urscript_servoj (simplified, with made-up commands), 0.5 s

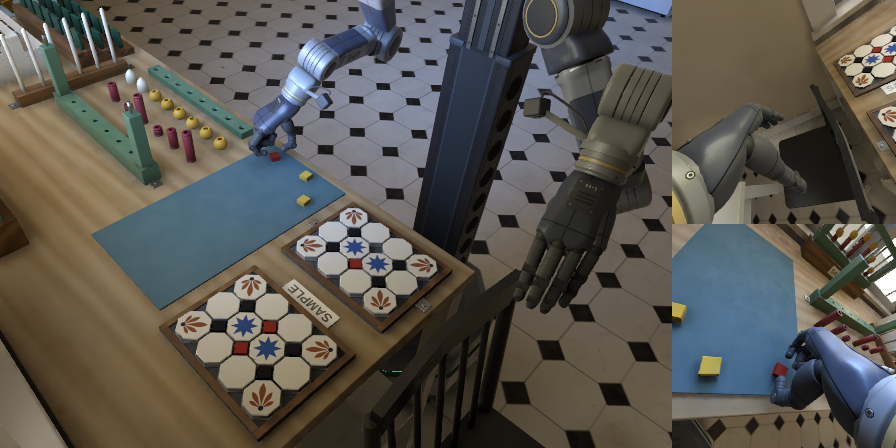R joints -29 -27 19 124 -13 -68 37, 340 -235 15, 0 0 -100, 93 -36 0, 18, tips 17 24 106, 17 70 107, 7 44 74, -10 40 66, -21 39 59. L joints 73 46 -39 112 42 -104 4, 422 420 231, 0 0 -100, -98 -19 0, 96, tips 15 12 123, 21 -106 124, 4 -106 125, -13 -107 122, -28 -104 102. Torso joints 603. Base. Camera 952 539 741, -53 -49 -69, -71 71 4
right: servoj([-0.5041, -0.4741, 0.3324, 2.1661, -0.2191, -1.1796, 0.6401])
right: rq_move(206)
right: set_thumb([0.017, 0.024, 0.106])
right: set_index([0.017, 0.070, 0.107])
right: set_middle([0.007, 0.044, 0.074])
right: set_ring([-0.010, 0.040, 0.066])
right: set_little([-0.021, 0.039, 0.059])
left: servoj([1.2769, 0.7949, -0.6805, 1.9488, 0.7283, -1.8127, 0.0623])
left: rq_move(0)
left: set_thumb([0.015, 0.012, 0.123])
left: set_index([0.021, -0.106, 0.124])
left: set_middle([0.004, -0.106, 0.125])
left: set_ring([-0.013, -0.107, 0.122])
left: set_little([-0.028, -0.104, 0.102])
set_torso([0.603])
set_base([0.000, 0.000, 0.0000])

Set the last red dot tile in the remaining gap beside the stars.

right: servoj([-0.5005, -0.4852, 0.3199, 2.1333, -0.2301, -1.1387, 0.6598])
set_base([0.000, 0.000, 0.0002])
